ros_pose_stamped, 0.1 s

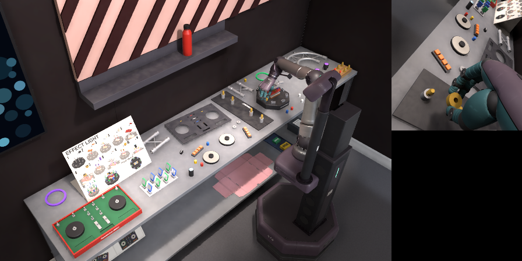R 450 -86 167, 0 0 -100, -3 100 0, 17, tips 14 31 124, 24 63 125, 6 63 125, -10 43 56, -22 42 51. Base. Camera -707 1461 1588, 57 -48 -67, -65 -76 -1
pose: {position: {x: 0.4499, y: -0.0858, z: 0.1669}, orientation: {x: 0.016, y: -1.000, z: -0.002, w: 0.001}}
gripper: {position: 0.0168}
thumb: {thumb_x: 0.0139, thumb_y: 0.0312, thumb_z: 0.1238}
index: {index_x: 0.0236, index_y: 0.0631, index_z: 0.1251}
middle: {middle_x: 0.0056, middle_y: 0.0629, middle_z: 0.1251}
ring: {ring_x: -0.0098, ring_y: 0.0432, ring_z: 0.0559}
little: {little_x: -0.0219, little_y: 0.0420, little_z: 0.0509}
base: {forward: 0.0000, left: 0.0000, turn_left: 0.000}

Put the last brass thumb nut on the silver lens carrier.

pose: {position: {x: 0.4583, y: -0.1063, z: 0.1843}, orientation: {x: 0.003, y: -1.000, z: -0.002, w: 0.002}}
gripper: {position: 0.0017}
thumb: {thumb_x: 0.0170, thumb_y: 0.0509, thumb_z: 0.1169}
index: {index_x: 0.0216, index_y: 0.0520, index_z: 0.1222}
middle: {middle_x: 0.0056, middle_y: 0.0547, middle_z: 0.1219}
ring: {ring_x: -0.0100, ring_y: 0.0430, ring_z: 0.0558}
little: {little_x: -0.0216, little_y: 0.0421, little_z: 0.0507}
